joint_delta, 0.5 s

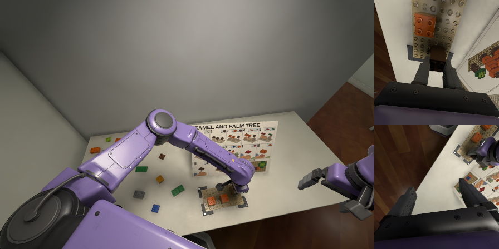R joints 153 80 36 132 67 109 -152, 370 -300 1086, 0 0 -100, 26 97 0, 94. L joints 84 -2 61 84 -84 -61 50, 409 -113 825, 10 -15 -98, 86 51 1, 31. Torso joints 824. Base. Camera 123 27 1536, 61 23 -76, 35 -93 0

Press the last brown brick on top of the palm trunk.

R499500499501499498501500 L493504506497502496493518 T501 B500500500
